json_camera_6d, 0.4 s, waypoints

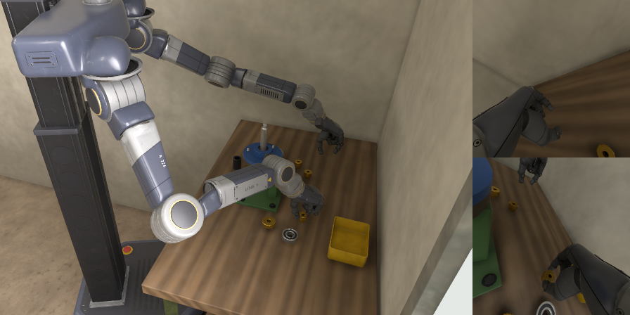R 200 169 1110, -2 81 58, 93 -20 32, 10, tips 16 29 124, 15 63 126, 7 45 62, -10 42 56, -22 42 51. L 329 -24 1324, -2 81 58, -99 5 -11, 21, tips 15 -21 124, 15 -73 126, 6 -43 74, -10 -40 66, -21 -39 59. Base. Camera 821, 2 -81 -58
{"right": {"position": [0.200, 0.169, 1.110], "rotation": [-0.376, -0.546, 0.749, 0.926, -0.200, 0.319], "gripper": 0.010, "thumb": [0.016, 0.029, 0.124], "index": [0.015, 0.063, 0.126], "middle": [0.007, 0.045, 0.062], "ring": [-0.010, 0.042, 0.056], "little": [-0.022, 0.042, 0.051]}, "left": {"position": [0.329, -0.024, 1.324], "rotation": [0.118, 0.579, -0.806, -0.993, 0.052, -0.109], "gripper": 0.021, "thumb": [0.015, -0.021, 0.124], "index": [0.015, -0.073, 0.126], "middle": [0.006, -0.043, 0.074], "ring": [-0.010, -0.040, 0.066], "little": [-0.021, -0.039, 0.059]}, "base": [0.000, 0.000, 0.000]}

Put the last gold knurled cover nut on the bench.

{"right": {"position": [0.199, 0.176, 1.115], "rotation": [-0.376, -0.546, 0.749, 0.926, -0.200, 0.319], "gripper": 0.000, "thumb": [0.017, 0.042, 0.120], "index": [0.017, 0.048, 0.121], "middle": [0.007, 0.045, 0.062], "ring": [-0.010, 0.043, 0.056], "little": [-0.021, 0.041, 0.051]}, "left": {"position": [0.329, -0.024, 1.324], "rotation": [0.118, 0.579, -0.807, -0.993, 0.052, -0.109], "gripper": 0.022, "thumb": [0.015, -0.021, 0.124], "index": [0.015, -0.072, 0.126], "middle": [0.007, -0.044, 0.074], "ring": [-0.010, -0.040, 0.066], "little": [-0.021, -0.039, 0.059]}, "base": [0.000, 0.000, 0.000]}
